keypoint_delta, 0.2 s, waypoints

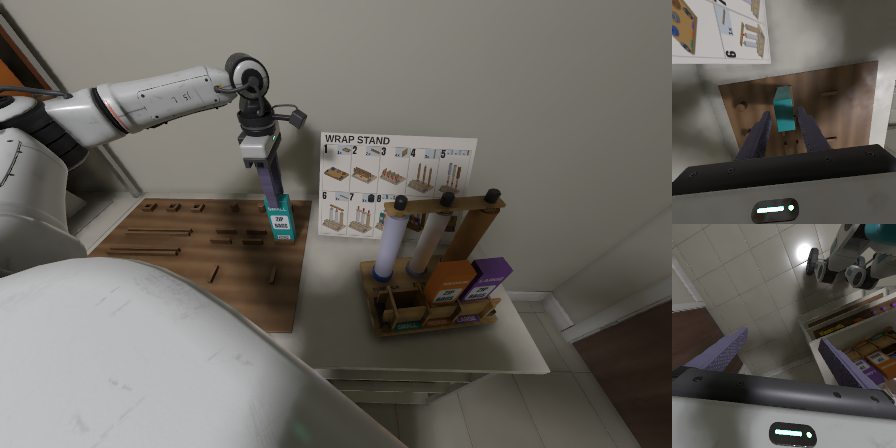R 474 214 -75, 0 100 0, -83 0 56, 128. L -152 352 452, 0 100 0, -2 0 -100, 47. Base. Head 34 45. Camera 526, 0 71 71, 100 0 0

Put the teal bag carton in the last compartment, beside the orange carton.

R500500500 L500528499500501506500501494 B500500500
